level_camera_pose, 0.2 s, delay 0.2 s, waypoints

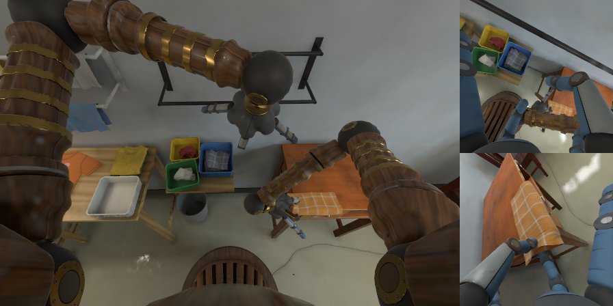R 310 855 305, 77 60 22, -61 79 -1, 1, tips 0 -10 180, 146 0 158, 0 11 180, -146 0 157. L 59 418 401, 0 88 47, 33 -45 83, 60, tips 0 39 179, 145 0 158, 0 -40 179, -146 0 158. Base. Head 0 54. Camera 860, 0 82 58, 100 0 0
R577714326577560522439579499001t500500500i500500500m500500500r500500500 L515604350500588547533455583060t500500500i500500500m500500500r500500500 B500500500 E500500

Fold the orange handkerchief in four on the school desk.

R577713326576561522438579498000t500508498i499500500m500489499 L515605350500588547533456583059
